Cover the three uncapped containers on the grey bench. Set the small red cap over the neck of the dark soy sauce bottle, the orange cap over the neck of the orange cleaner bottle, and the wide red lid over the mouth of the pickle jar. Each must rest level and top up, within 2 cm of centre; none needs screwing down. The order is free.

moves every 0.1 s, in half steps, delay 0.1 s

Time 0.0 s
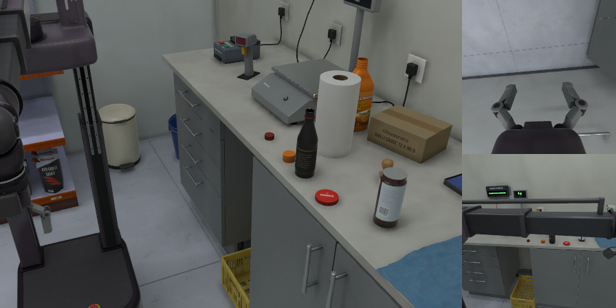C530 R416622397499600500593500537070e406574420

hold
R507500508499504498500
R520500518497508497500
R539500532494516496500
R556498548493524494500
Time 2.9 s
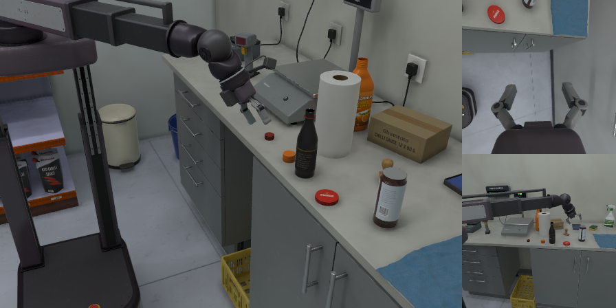C530 R519614486553583481534459415070e471574508

R572488561520522481500
R570488560520520481500
R569488558520520481500
R567486559523522482500
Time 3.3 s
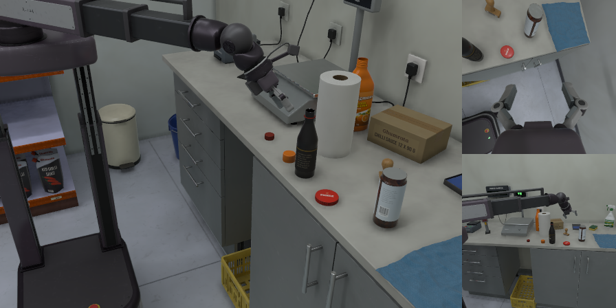C530 R535611500561578483513469406070e482574519

R567486559523520482500
R566486557523520482500
R566488555524518484500
R562488552524516486500
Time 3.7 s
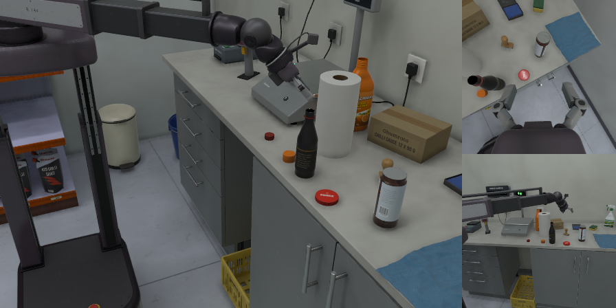C530 R550609513568572486494486401070e492574529

R550488542519514488500
R534492530513510490500
R518494517509506494500
hold
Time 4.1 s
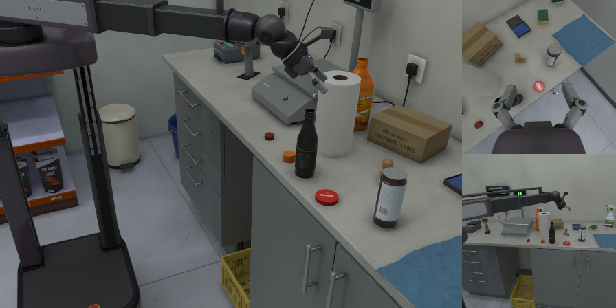C530 R560607522573568488484500401070e500574536

hold
hold
R500502500
R500508500
R500516500e502516499
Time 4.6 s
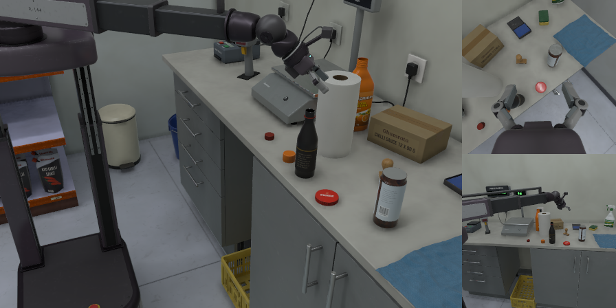C530 R560607522573567488484500401070e501574536

R500524500e500524500
R500532500e502532499
R500540500e502538499
R500546500e502542499
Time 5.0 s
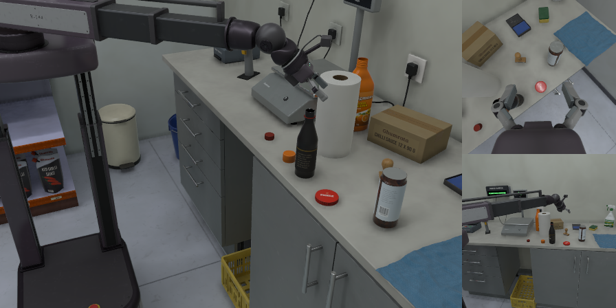C530 R560613522573568488484500401070e501579536

R502552499e504544498
R500556500e506544498
R500554500e504542498
R500552500e502542499
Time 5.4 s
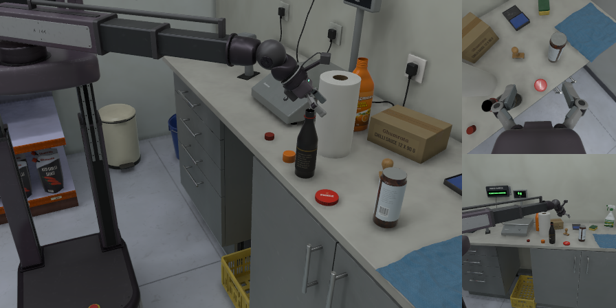C530 R560624522572569489484500401070e501589536

R499552498e502542499
R499552498e502542499
R500550500e500542500
R500550500e500542500
